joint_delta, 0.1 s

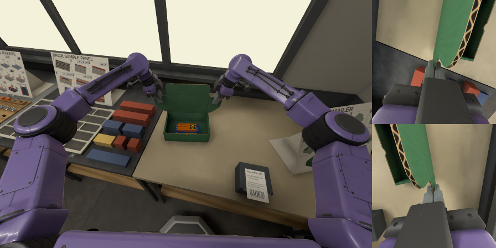R joints 95 29 91 65 -53 -93 -26, 657 -131 986, 17 26 -95, 98 -2 17, 6. L joints 96 30 89 64 -52 -93 -30, 661 149 984, 17 -25 -95, -98 1 -18, 6. Torso joints 713. Base. Head 2 50. Camera 127 2 1425, 65 2 -76, 3 -100 0

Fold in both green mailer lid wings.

R508523482546480537584494 L511524481549479539589494 B500500500 E500500
